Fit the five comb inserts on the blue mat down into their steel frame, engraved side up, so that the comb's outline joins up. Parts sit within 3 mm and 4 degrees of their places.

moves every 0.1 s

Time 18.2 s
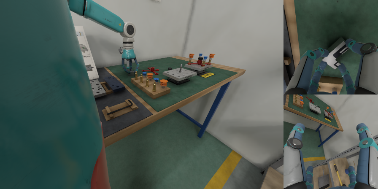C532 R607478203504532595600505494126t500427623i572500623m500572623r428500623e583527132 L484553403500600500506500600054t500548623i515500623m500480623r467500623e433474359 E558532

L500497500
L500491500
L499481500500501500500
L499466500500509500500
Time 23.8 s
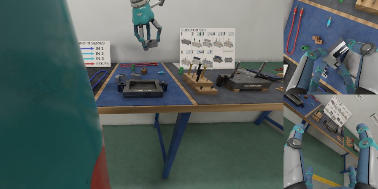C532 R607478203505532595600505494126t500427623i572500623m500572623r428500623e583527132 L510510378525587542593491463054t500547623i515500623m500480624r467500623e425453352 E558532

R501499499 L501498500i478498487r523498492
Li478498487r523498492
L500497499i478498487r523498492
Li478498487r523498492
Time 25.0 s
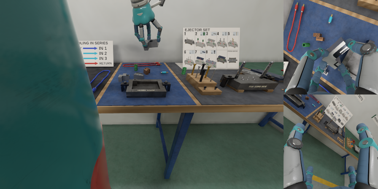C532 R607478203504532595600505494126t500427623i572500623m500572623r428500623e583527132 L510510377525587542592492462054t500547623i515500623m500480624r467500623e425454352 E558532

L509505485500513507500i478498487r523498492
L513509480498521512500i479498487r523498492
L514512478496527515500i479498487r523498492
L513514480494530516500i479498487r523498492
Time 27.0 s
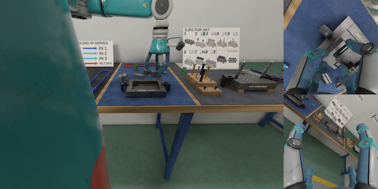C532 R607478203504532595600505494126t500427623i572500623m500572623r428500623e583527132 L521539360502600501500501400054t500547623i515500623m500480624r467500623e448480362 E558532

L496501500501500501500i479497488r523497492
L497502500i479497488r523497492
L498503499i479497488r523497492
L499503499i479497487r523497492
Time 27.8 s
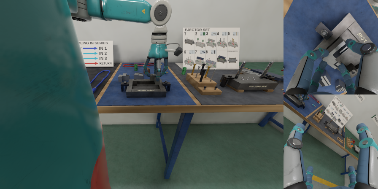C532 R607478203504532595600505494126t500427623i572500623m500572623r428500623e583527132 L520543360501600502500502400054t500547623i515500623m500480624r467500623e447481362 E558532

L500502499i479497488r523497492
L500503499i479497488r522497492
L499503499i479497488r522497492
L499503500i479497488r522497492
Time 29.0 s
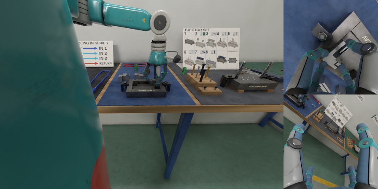C532 R607478203504532595600505494126t500427623i572500623m500572623r428500623e583527132 L520549360501600502500502400054t500548623i515500623m500480624r467500623e448484362 E558532

Li479497488m501522489r523497492
Lt500487498i482497490m501519491r519497494
Lt500509500i504500500m500496499r494500500
Lt500511499
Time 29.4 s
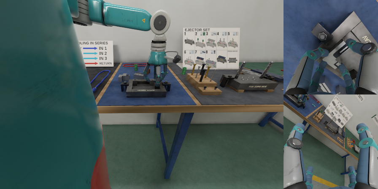C532 R607478203504532595600505494126t500427623i572500623m500572623r428500623e583527132 L520549360501600502500502400056t500549623i516500624m500480624r466500623e448485362 E558532

Lt500512499i504500500r494500500
Lt500503500i503500500m500495501r494500500
L499501500t500496501m500497501r499500500
Lt500494501m500499500r501500500
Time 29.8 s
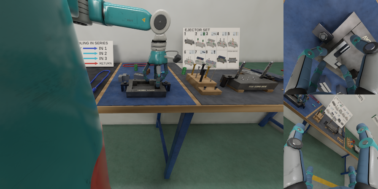C532 R607478203504532595600505494126t500427623i572500623m500572623r428500623e583527132 L520549360502600502500502400069t500557623i519500623m500475623r460500623e448484362 E558532

L499500499
hold
hold
hold
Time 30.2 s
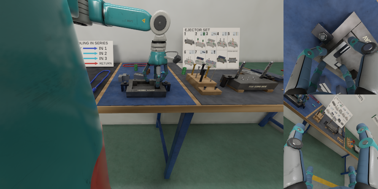C532 R607478203504532595600505494126t500427623i572500623m500572623r428500623e583527132 L520549360501600502500502400065t500553623i520500623m500475623r461500623e448485362 E558532

hold
hold
hold
L499499500
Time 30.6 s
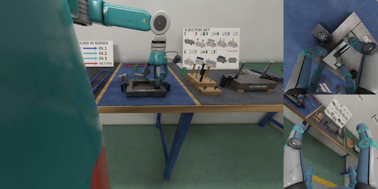C532 R607478203504532595600505494126t500427623i572500623m500572623r428500623e583527132 L520550360501600502500502400065t500553623i520500623m500475623r461500623e448485362 E558532

hold
hold
L499497499
L499491499
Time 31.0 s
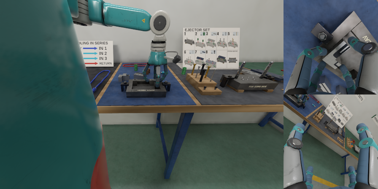C532 R607478203504532595600505494126t500427623i572500623m500572623r428500623e583527132 L520549360501600502500502400065t500553623i520500623m500475623r461500623e448484362 E558532

L499484502500499500500
L498477512501491499500
L497473522503482497500
L496477529505474494500
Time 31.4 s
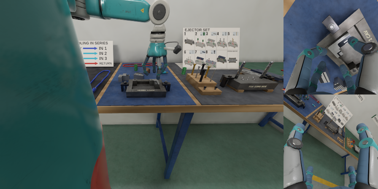C532 R607478203504532595600505494126t500427623i572500623m500572623r428500623e583527132 L519541365503600504514504401065t500553623i520500623m500475623r461500623e446480362 E558532

L496484532506468492500
L496489531506465490500
L495492529506465489500
L495494528504464490500
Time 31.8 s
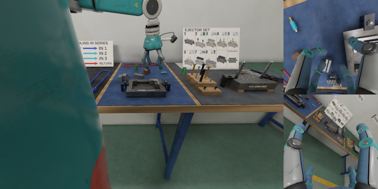C532 R607478203504532595600505494126t500427623i572500623m500572623r428500623e583527132 L518536377511598515555507417065t500553623i520500623m500475623r461500623e440475361 E558532

L496496528501463491500
L497498529497463493500
L497500529493464496500
L497502529490465499500
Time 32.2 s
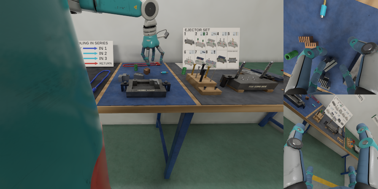C532 R607478203504532595600505494126t500427623i572500623m500572623r428500623e583527132 L516535392511597520594496466065t500553623i520500623m500475623r461500623e441477361 E558532

L497504531488465500500
L497506532488466502500
L496507534488467503500
L497509534491472503500
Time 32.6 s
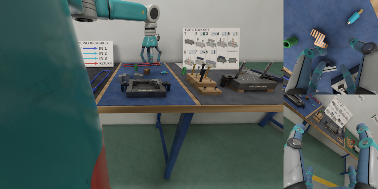C532 R607478203504532595600505493126t500427623i572500623m500572623r428500623e583527132 L514538406502600504598497518065t500553623i520500623m500475623r461500623e454483363 E558532

L496511530496478502500
L496511518499488501500
L498508507
hold
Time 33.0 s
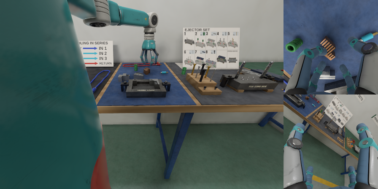C532 R607478203504532595600505494126t500427623i572500623m500572623r428500623e583527132 L513543414500600500592500538065t500553623i520500623m500475623r461500623e463486362 E558532

hold
hold
hold
Lt500479500i511500500m500486501r507500500
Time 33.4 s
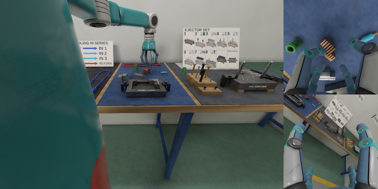C532 R607478203504532595600505494126t500427623i572500623m500572623r428500623e583527132 L513543414500600500593500538065t500553623i520500623m500475623r461500623e463486362 E558532

L499499499500499500500t500478500i514500501m500483502
Li514500502m500483502
L499499500500500500500i515500501m500484500
Li514500500m500486498
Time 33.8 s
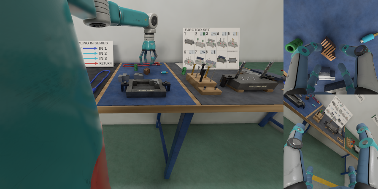C532 R607478203504532595600505494126t500427623i572500623m500572623r428500623e583527132 L513543414500600500592500539062t500532623i535500625m500457625r468500623e463486362 E558532

Li513500499
Li512500498m500495499
hold
hold
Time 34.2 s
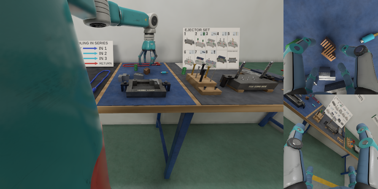C532 R607478203504532595600505494126t500427623i572500623m500572623r428500623e583527132 L513543414500600500592500539071t500531623i548500624m500448623r468500623e463486362 E558532

hold
L500504499t500495500i495500500m500505500r505500500
L501510500
L500514500t500495500i495500500r505500500
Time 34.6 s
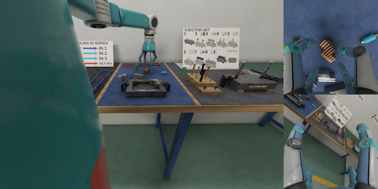C532 R607478203504532595600505494126t500427623i572500623m500572623r428500623e583527132 L514546414500600500592500538064t500528623i548500623m500451623r471500623e464487362 E558532

L500516500t500495500i495500500m500505500r505500500
L500514500t500495500i495500500m500505500r505500500
L500511500t500495500i495500500m500505500r505500500
L499506499t500495500i495500500m500505500r505500500
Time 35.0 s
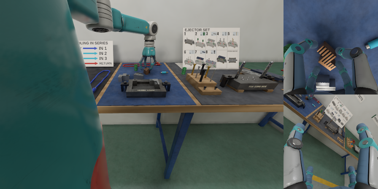C532 R607478203504532595600505494126t500427623i572500623m500572623r428500623e583527132 L514552414500600500592500539053t500522623i542500623m500456623r477500623e465490361 E558532

L499503499t500495500i495500500m500505500r505500500
L500500500500500500500t500495500i495500500m500505500r505500500
L500499500t500495500i495500500m500505500r505500500
Lt500495500i495500500m500505500r505500500
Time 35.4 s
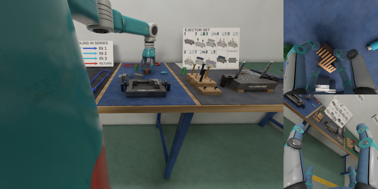C532 R607478203504532595600505494126t500427623i572500623m500572623r428500623e583527132 L514553414500600500592500538041t500516623i537500623m500461623r482500623e466491361 E558532

Lt500495500i495500500m500505500r505500500
Lt500500499i500500501m500505500r506500500
Lt500496498i495500499m500505499r505500498
Lt500490495i486500496m500514496r513500493
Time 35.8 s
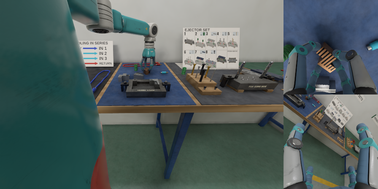C532 R607478203504532595600505494126t500427623i572500623m500572623r428500623e583527132 L514553414500600500592500538037t500514623i536500624m500464624r486500624e466491361 E558532

Lt500487494i481500494m500518495r516500490
Lm500517495
Lt500489494
hold
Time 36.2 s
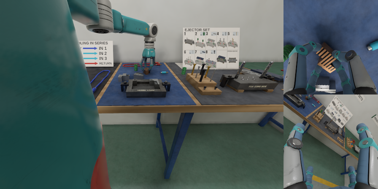C532 R607478203504532595600505494126t500427623i572500623m500572623r428500623e583527132 L514553414500600500592500538035t500513623i534500623m500465623r486500623e466491361 E558532

hold
L499491500
L499482498500499500500
L498468490503495498500i482500495m500518495r516500491
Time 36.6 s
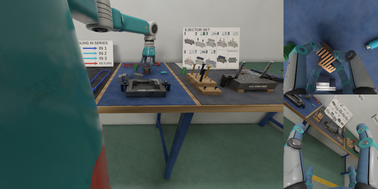C532 R607478203504532594600505494126t500427623i572500623m500572623r428500623e583527132 L514552414500600500592500539035t500513623i534500623m500465623r486500623e465489362 E558532

L496459481506490497500t500487493i479500493m500521493r518500489
L494464474510486494500t500486492i477500492m501523492r520500487
L494475469512484491500t500485491i476500491m501524491r521500486
L494482465512482490500r521500487
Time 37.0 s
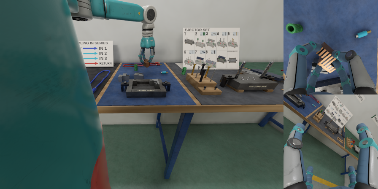C532 R607478203504532595600505494126t500427623i572500623m500572623r428500623e583527132 L512537405507599515582486555034t500512623i534500623m500465623r487500623e445480362 E558532

L494484460513478486500m501524492
L493487454511475484500
L493492450503473486500
L494498451493472490500
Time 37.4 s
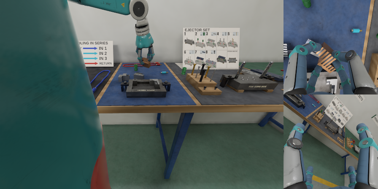C532 R607478203504532595600505494126t500427623i572500623m500572623r428500623e583527132 L510532386518592534553462576034t500512622i534500623m500465623r487500623e430469357 E558532

L494503455484472497500e501497500
L494506456478473503500
L494507455477475506500
L494509454480477507500
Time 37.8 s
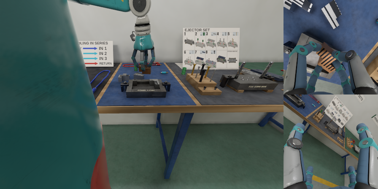C532 R607478203504532595600505494126t500427623i572500623m500572623r428500623e583527132 L507535369509598516521482596034t500512622i534500623m500465623r487500623e432471358 E558532

L495510458487482506500
L496510466493488504500
L497509481497494502500
L498507494
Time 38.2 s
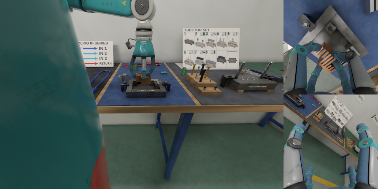C532 R607478203504532595600505494126t500427623i572500623m500572623r428500623e583527132 L505541352500600500497500600034t500512622i534500623m500465623r487500623e434476359 E558532

L499502499
hold
hold
L500498500
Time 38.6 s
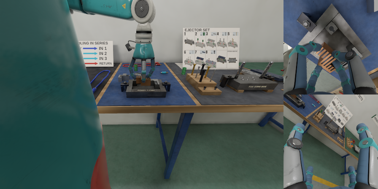C532 R607478203504532595600505494126t500427623i572500623m500572623r428500623e583527132 L505542351500600500497500600034t500512622i534500623m500465623r487500623e434476359 E558532

L501498501499500500500t500486492m501524491
L501499501m501524491
L500501500m501524491
L500503499m501524491
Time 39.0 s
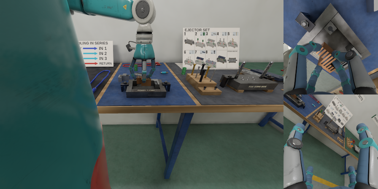C532 R607478203504532595600505494126t500427623i572500623m500572623r428500623e583527132 L505543352499600499497501600034t500512623i534500623m500465623r487500623e435477359 E558532

L500503499m501524491
L499503500m501524491
L499503500m501524491
L500502499m502524491
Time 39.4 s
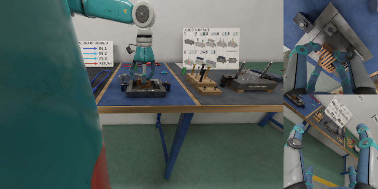C532 R607478203504532595600505494126t500427623i572500623m500572623r428500623e583527132 L505545352499600499497501600034t500512623i534500623m500465623r487500623e435478359 E558532

L500502499m502524491
L500503500m502524491
L499503499m502524491
L499502499m502524491
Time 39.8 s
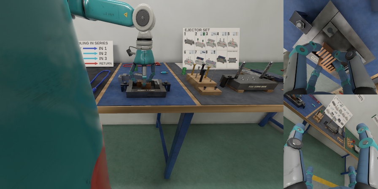C532 R607478203504532595600505494126t500427623i572500623m500572623r428500623e583527132 L505547352499600499497501600034t500512623i534500623m500465623r487500623e435480359 E558532

L500502499m502524491
L500503499m502524491
L499503499m502524491
L499502500m502524491
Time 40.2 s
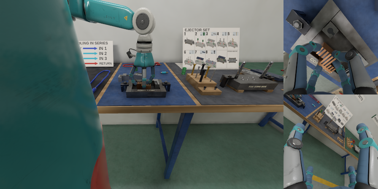C532 R607478203504532595600505494126t500427623i572500623m500572623r428500623e583527132 L505549351499600499497501600034t500512623i534500623m500465623r487500623e435481359 E558532

Lm502524491
Lm502524491
Lm502524491
Lm502524491
Lt500505499i505500500m500495500r496500500
Li507500500m500492500
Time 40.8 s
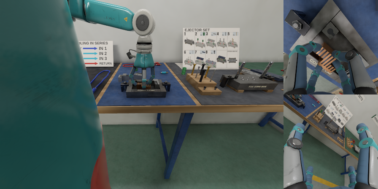C532 R607478203504532595600505494126t500427623i572500623m500572623r428500623e583527132 L505550352499600499497501600036t500513622i535500623m500465623r486500623e435481359 E558532

Lt500505498i507500500m500492500
L500500499t500505500i506500500m500492500r496500500
Lt500502501i502500500m500498500r497500500
Lt500500502i499500500m500501500r499500500
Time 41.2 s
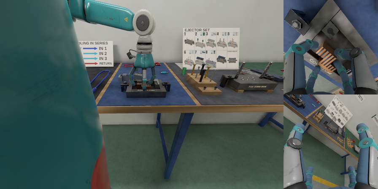C532 R607478203504532595600505494126t500427623i572500623m500572623r428500623e583527132 L506550352500600499497501600050t500519622i542500623m500456623r482500623e436482359 E558532

L499499500
hold
Lm500501500
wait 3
Le499509499
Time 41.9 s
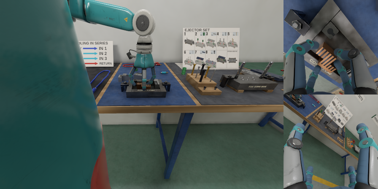C532 R607478203504532595600505494126t500427623i572500623m500572623r428500623e583527132 L505550352499600499497501600047t500518623i540500623m500458623r482500623e435481359 E558532

Le496520497
Le496528495
Le497529494
Le498530493
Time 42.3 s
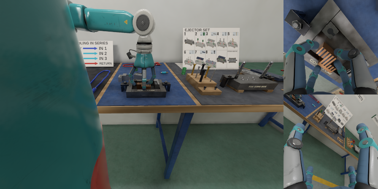C532 R607478203504532595600505494126t500427623i572500623m500572623r428500623e583527132 L505550352499600499497501600047t500518623i540500623m500458623r482500623e434492358 E558532

Le500531492
L500498500e501532491
Le502529491
hold
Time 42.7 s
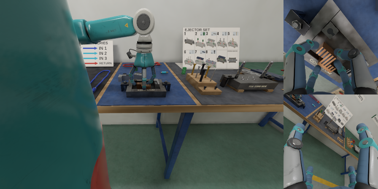C532 R607478203504532595600505494126t500427623i572500623m500572623r428500623e583527132 L505550352499600499497501600047t500518623i540500623m500458623r482500623e434505354 E558532

hold
hold
L500491500e500491503
L498482501500501500500e497481506
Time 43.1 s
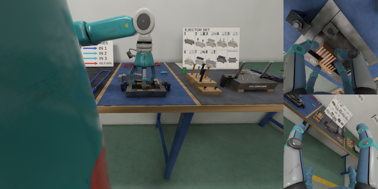C532 R607478203504532595600505494126t500427623i572500623m500572623r428500623e583527132 L505549352499600499497501600047t500518623i540500623m500458623r482500623e434504354 E558532

L486475508502508499500e483470504
L472472516503516498500e468464498
L463477520506523498500e459468490
L460484521509529498500e456486481
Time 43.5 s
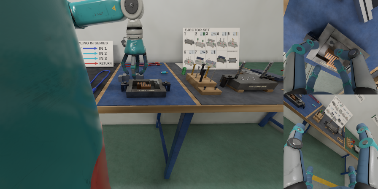C532 R607478203504532595600505494126t500427623i572500623m500572623r428500623e583527132 L495538358502600504519496598047t500518623i540500623m500458623r482500623e422490353 E558532

L458490521511533500500e455496475
L457494520512535502500e458499472
L457495519511536505500e463499472
L457497516508537508500
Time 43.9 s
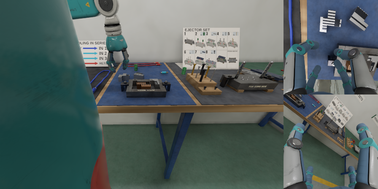C532 R607478203504532595600505494126t500427623i572500623m500572623r428500623e583527132 L477535367505598519566483574047t500518623i540500623m500458623r482500623e404489341 E558532

L457498513506538510500
L457498511504538511500
L456499508502538512500e478503473
L456500506500538512500e481502474
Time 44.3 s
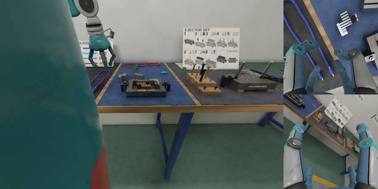C532 R607478203504532595600505494126t500427623i572500623m500572623r428500623e583527132 L458535372501597522597493525047t500518623i540500623m500458623r482500623e392490329 E558532

L454501503496538511500
L453502501492537509500e484501475
L452505499489536506500e487509475
L449508498487534503500
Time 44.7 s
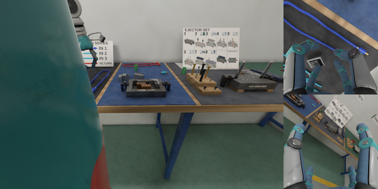C532 R607478203504532595600505494126t500427623i572500623m500572623r428500623e583527132 L437536372499599512595505470047t500518623i540500623m500458623r482500623e384491317 E558532

L452511496489528501500
L460513496493522500500e493511480
L474512497497513500500e498517486
L490510499499505500500
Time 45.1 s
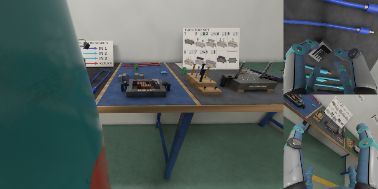C532 R607478203504532595600505494126t500427623i572500623m500572623r428500623e583527132 L420542371500600500580500441047t500518623i540500623m500458623r482500623e381494309 E558532

L498506500
hold
hold
Lt500506500i506500500m500494500r494500500
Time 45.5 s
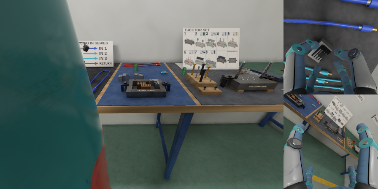C532 R607478203504532595600505494126t500427623i572500623m500572623r428500623e583527132 L419544371500600500580500440047t500518623i540500623m500458623r482500623e381495309 E558532

Lt500508500i511500500m500485500r489500500
Lm500488500r488500500
Lm500491500r490500500
Lm500493501
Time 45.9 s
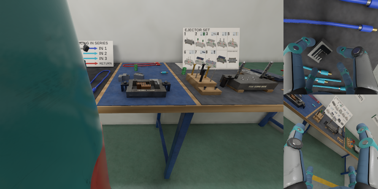C532 R607478203504532595600505494126t500427623i572500623m500572623r428500623e583527132 L419544371500600500580500440067t500526623i550500623m500446623r470500623e381495309 E558532

hold
Lm500494500
Lm500494500
Lm500494500
